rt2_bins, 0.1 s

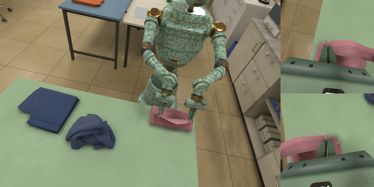R 714 -73 910, 54 -1 -84, 0 -100 1, 5. L 709 116 911, 54 1 -84, 0 -100 -2, 4. Base. Camera 1368 -222 1756, -68 0 -74, -15 98 14

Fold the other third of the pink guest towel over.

0 128 128 128 128 128 128 239 128 128 128 128 128 128 255 128 128 128
